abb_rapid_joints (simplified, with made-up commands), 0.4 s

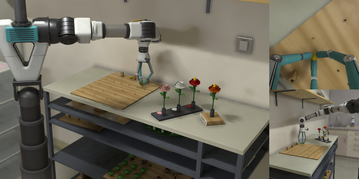R joints 50 87 -70 72 -85 70 95, 398 -652 41, 0 1 -100, 37 93 0, 9, tips 0 -11 199, 10 5 200, -10 5 200. Torso joints 441. Base. Camera -1778 -198 927, 91 -17 -39, -18 -98 1
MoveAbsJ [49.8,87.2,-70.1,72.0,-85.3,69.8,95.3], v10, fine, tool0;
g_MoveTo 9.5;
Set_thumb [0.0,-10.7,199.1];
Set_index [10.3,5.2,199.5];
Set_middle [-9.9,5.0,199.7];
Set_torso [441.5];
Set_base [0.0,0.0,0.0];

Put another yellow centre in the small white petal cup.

MoveAbsJ [49.3,99.7,-73.2,80.4,-79.2,67.8,91.2], v200, fine, tool0;
g_MoveTo 0.0;
Set_thumb [0.0,-3.2,196.8];
Set_index [-1.5,-1.6,195.1];
Set_middle [2.7,-1.7,195.2];
Set_base [0.1,-0.1,0.0];
